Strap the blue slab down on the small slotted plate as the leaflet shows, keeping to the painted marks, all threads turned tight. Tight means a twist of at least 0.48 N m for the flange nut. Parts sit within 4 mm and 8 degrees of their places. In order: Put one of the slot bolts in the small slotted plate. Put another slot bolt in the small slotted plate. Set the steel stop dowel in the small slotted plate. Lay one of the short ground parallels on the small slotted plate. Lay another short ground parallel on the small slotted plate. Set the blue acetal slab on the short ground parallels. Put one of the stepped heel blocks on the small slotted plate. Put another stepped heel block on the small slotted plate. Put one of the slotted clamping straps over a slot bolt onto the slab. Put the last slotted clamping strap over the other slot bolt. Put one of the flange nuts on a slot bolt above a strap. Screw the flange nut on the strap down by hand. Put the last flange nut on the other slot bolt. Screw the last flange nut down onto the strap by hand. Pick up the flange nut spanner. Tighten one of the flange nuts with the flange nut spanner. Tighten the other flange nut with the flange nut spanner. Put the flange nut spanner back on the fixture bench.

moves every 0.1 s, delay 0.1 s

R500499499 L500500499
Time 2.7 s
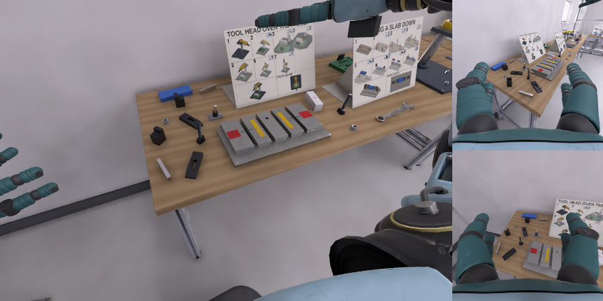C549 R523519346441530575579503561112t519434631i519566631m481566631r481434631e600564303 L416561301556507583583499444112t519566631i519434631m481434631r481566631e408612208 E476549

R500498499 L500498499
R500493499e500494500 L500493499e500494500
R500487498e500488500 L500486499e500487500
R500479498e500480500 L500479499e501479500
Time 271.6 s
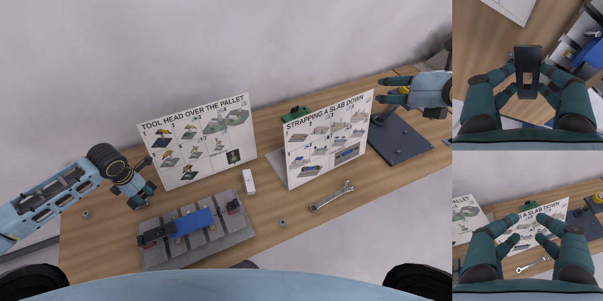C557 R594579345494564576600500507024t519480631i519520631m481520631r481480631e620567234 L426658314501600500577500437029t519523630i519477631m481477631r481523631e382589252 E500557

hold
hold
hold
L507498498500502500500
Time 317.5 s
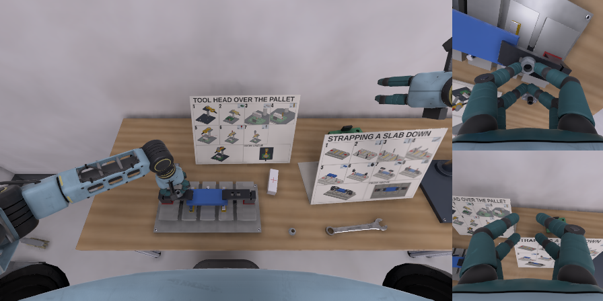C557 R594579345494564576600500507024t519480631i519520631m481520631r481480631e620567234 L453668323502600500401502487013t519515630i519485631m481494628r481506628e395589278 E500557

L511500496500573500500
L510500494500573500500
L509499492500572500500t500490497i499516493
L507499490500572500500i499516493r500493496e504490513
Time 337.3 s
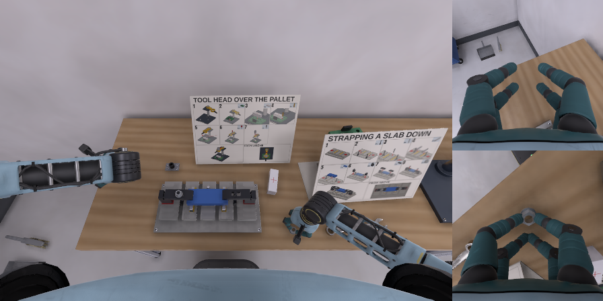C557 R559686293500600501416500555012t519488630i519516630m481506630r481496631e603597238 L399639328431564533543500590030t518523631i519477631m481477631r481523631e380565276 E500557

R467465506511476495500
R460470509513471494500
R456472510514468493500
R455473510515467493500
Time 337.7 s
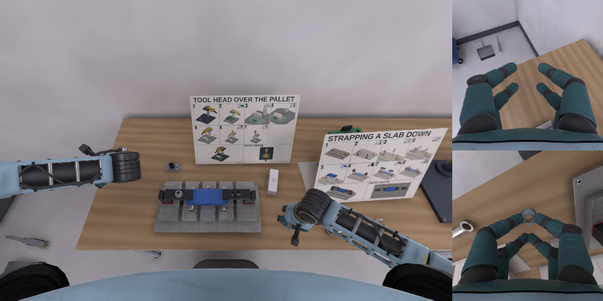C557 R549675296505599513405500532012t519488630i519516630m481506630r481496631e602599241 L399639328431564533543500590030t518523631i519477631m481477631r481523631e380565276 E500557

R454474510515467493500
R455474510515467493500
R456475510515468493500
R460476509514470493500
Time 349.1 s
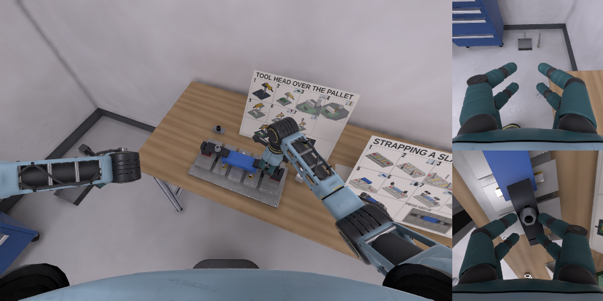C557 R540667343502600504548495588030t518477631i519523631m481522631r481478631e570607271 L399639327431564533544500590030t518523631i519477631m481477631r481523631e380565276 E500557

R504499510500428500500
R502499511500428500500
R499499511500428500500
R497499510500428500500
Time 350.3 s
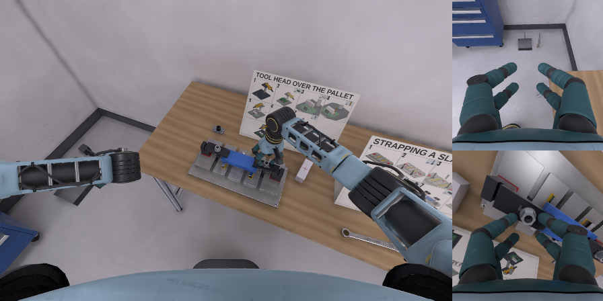C557 R534667350496600498407496464030t518477631i519523631m481522631r481478631e574594286 L399639327431564533544500590030t518523631i519477631m481477631r481523631e380565276 E500557

R491499492500428500500
R493499491500428500500
R495499490500429500500
R497499490500439500500
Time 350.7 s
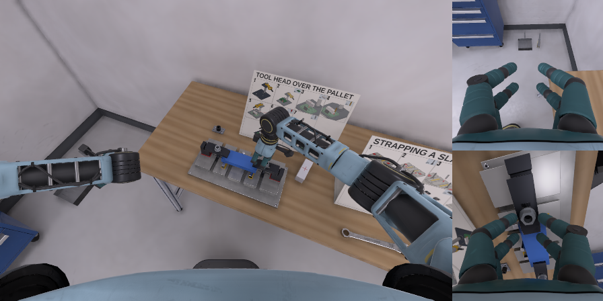C557 R532667348499600496461496408030t518477631i519523631m481522631r481478631e574592288 L399639327431564533544500590030t518523631i519477631m481477631r481523631e380565276 E500557

R499499491500451500500
R500500494500470500500
hold
hold
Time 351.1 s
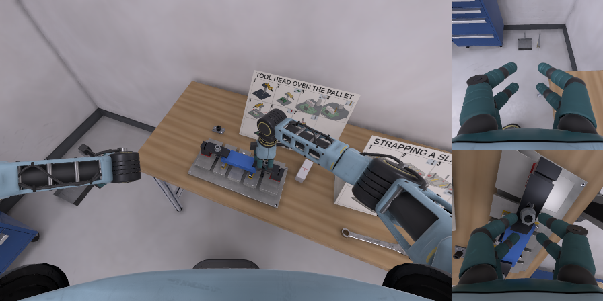C557 R531667346501600496504496400030t518477631i519523631m481522631r481478631e575591289 L399639327431564533543500590030t518523631i519477631m481477631r481523631e380565276 E500557

hold
R500499499
hold
Rt500506500i500496500m500495500r500506500
hold
Rt500506500i500496500m500495500r500506500
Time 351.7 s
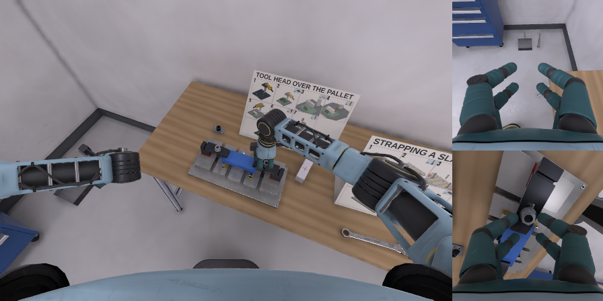C557 R531667346501600496505496400023t518482631i519520631m481519631r481482631e575591289 L399639327431565533544500590030t518523631i519477631m481477631r481523631e380565276 E500557

Rt500504500i500496500m500495500r500504500
Ri500496500
Ri500498500m500499500
Rt500507497i500491497m500492497r500510496
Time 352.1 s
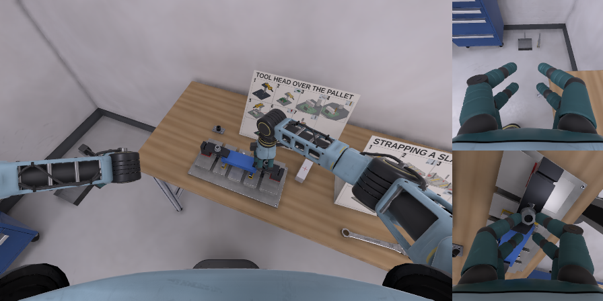C557 R531667346501600496504496400017t518485632i519518631m481515631r481485631e575591289 L399639327431564533544500590030t518523631i519477631m481477631r481523631e380565276 E500557

Rt500512494i500484493m500485493r500517492
R501500500500506500500t500511495r500515493
R501499502500518500500t500509497i500486495m500493497r500507497e497498502
R502499504500535500500i500487495
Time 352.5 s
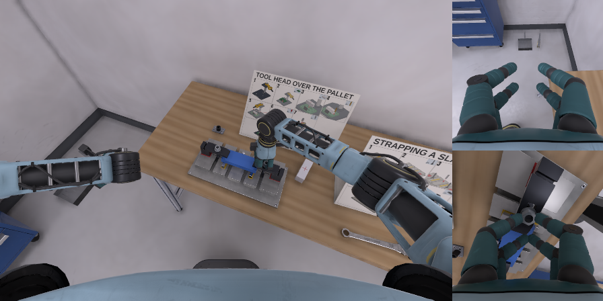C557 R531667346500600496498496400014t518487630i519517630m481507628r481495627e575591289 L399639327431565533544500590030t518523631i519477631m481477631r481523631e380565276 E500557

R504499507500554500500m500495498r500505498
R506499508500567500500t500508497i500488496m500496499r500504499
R508499508500575500500t500507497i500489496m500498499r500502499
R510499506500577500500t500506498i500491497m500499500r500501500
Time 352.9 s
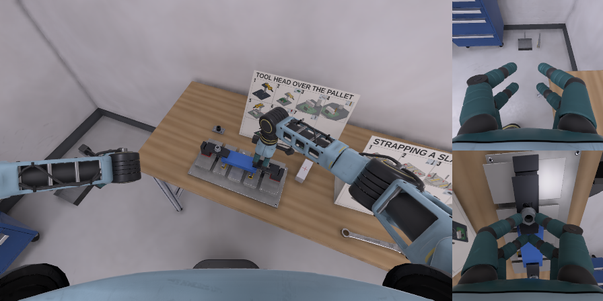C557 R532667349498600496437496422014t518487631i519517631m481508628r481495628e573593288 L399639327431565533544500590030t518523631i519477631m481477631r481523631e380565276 E500557

R512499504500578500500t501505498i500492497m500499500r500500501
R513500501500578500500t501505499i500492498m500500501
R513500499499579500500t500504499i500493498m500501500r500499500
R513500496499579500500i500494498m500501500r500499500
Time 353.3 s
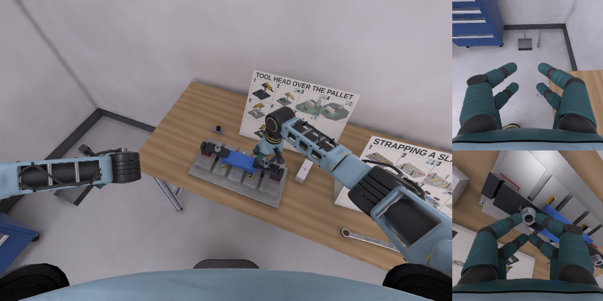C557 R536667350496600499400496499015t519486631i519517631m481509629r481493629e574596285 L399639327431565533544500590030t518523631i519477631m481477631r481523631e380565276 E500557

R512500494499579500500t500503499i500495498m500502500r500497500
R510500492500578499500t500502499i500496499m500503501r500497501
R508500490500578499500i500497499m500503501r500497501e502512485
R506500488500578499500t500503499i500495498m500501500r500499500
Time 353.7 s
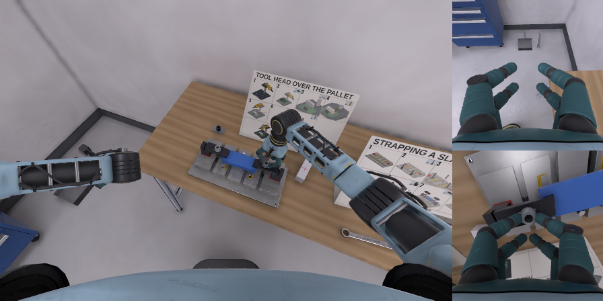C557 R539667348497600502435496576016t518486631i519518631m481511629r481491629e575600279 L399639327431564533543500590030t518523631i519477631m481477631r481523631e380565276 E500557

R504500487500578500500t501505498i500492497m500497499r500503499
R501499487500578500500t501507498i500489497m500494498r500506498
R498499487500579500500t500508497i500488496m500493497r500507497
R496499487499579499500m500495498
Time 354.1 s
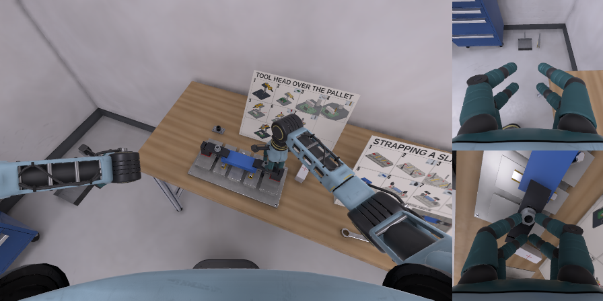C557 R540667345499600503517497599015t519486631i519517631m481508628r481494628e573605274 L399639327431564533543500590030t518523631i519477631m481477631r481523631e380565276 E500557

R494500488499579499500t500506498i500490497m500499500r500502500
R492500490500578499500t500505498i500492497m500501500r500499500
R490499493500578499500t500504499i500493498m500501501
R488499495500578499500i500494498m500502501r500498501
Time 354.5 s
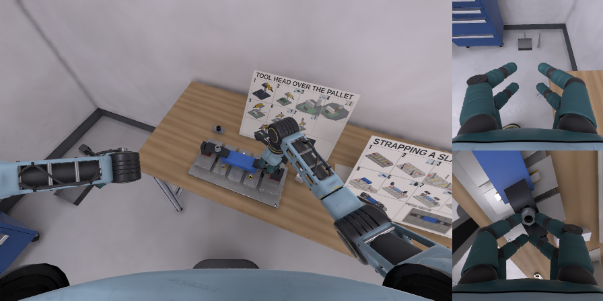C557 R538667342502600502587497550015t518486631i519517631m481509629r481493628e565609269 L399639327431564533543500590030t518523631i519477631m481477631r481523631e380565276 E500557

R488500498500578499500e467504497
R489500500500572499500t501504499i500495498
R491500501500560499500t501503499m500502500r500498500
R494500501500542499500t500501499i500498499m500501500r500499500
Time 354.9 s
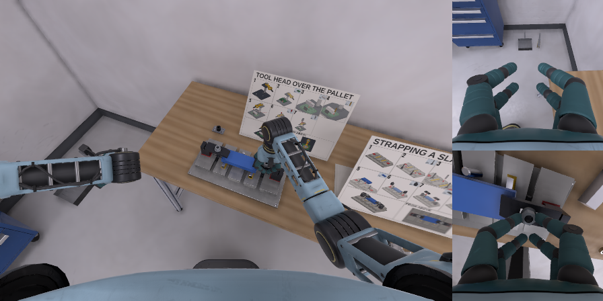C557 R534667342503600499596497471016t519486631i519518631m481510629r481492629e555611269 L399639327431565533543500590030t518523631i519477631m481477631r481523631e380565276 E500557

R497500500500524500500t499500500i500499500m500499500r500501500
Rt499498500i500502500m500501500r500499500
Rt500496500i500504500m500504500r500496500
Rt500492500i500508500m500509501r500489501
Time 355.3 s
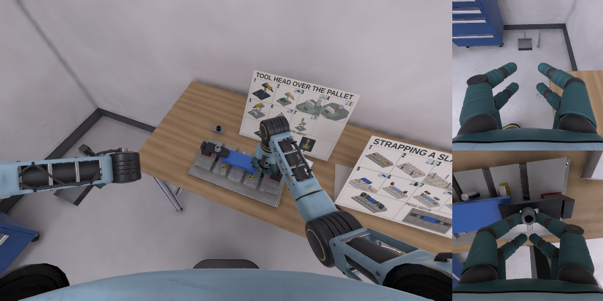C557 R533668342503600498587497451020t518484631i519520631m481511629r481490629e552610269 L399639327431565533544500590030t518523631i519477631m481477631r481523631e380565276 E500557

R501499499t501493500i500506500m500509501r500489501
Rt501496500i500501500m500508501r500491501
Ri500498500m500505501
R502499499500494500500r500497501
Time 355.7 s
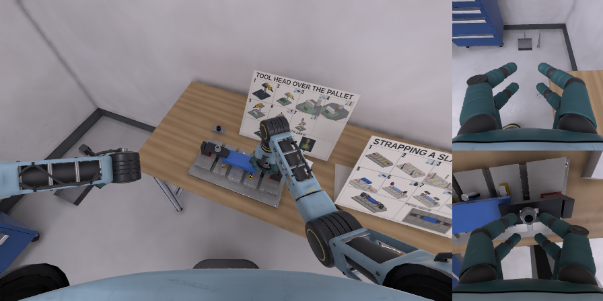C557 R533667342503600498587497451031t519477631i519524631m481521630r481480630e552610269 L399639327431565533544500590030t518523631i519477631m481477631r481523631e380565276 E500557

R503499498500483500500
R506500497501467500500
R509500496501450500500m500501500
R511500497501437500500
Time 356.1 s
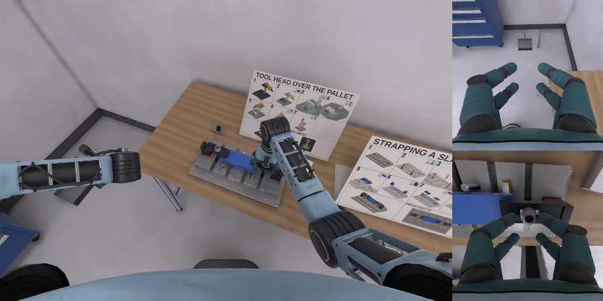C557 R535667341504600500598496479029t519477631i519523631m481522631r481478631e556611268 L399639327431565533544500590030t518523631i519477631m481477631r481523631e380565276 E500557

R512500498500431501500e533495505
R512500501500428501500
R512500503500428501500
R511499506500428501500
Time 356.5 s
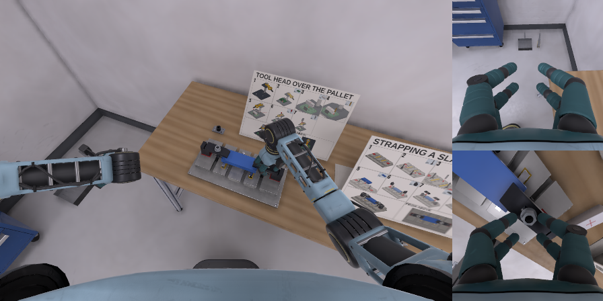C557 R538668342503600502584496555029t519477631i519523631m481522631r481478631e566609270 L399639327431565533544500590030t518523631i519477631m481477631r481523631e380565276 E500557

R509499507500428501500
R507499509500428501500
R505500510500428501500
R503500510500428501500
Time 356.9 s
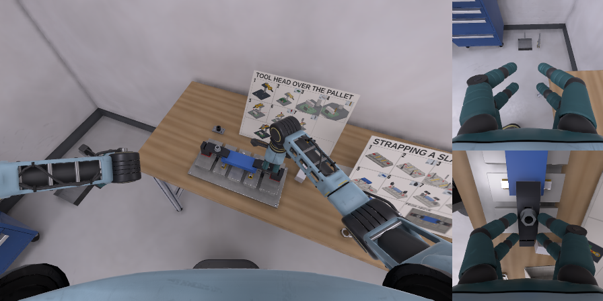C557 R540668345500600503518497598029t519477631i519523631m481522631r481478631e573605274 L399639327431564533544500590030t518523631i519477631m481477631r481523631e380565276 E500557

R501499510500428500500
R498499510501428501500
R496498510501427501500
R494499508500427501500
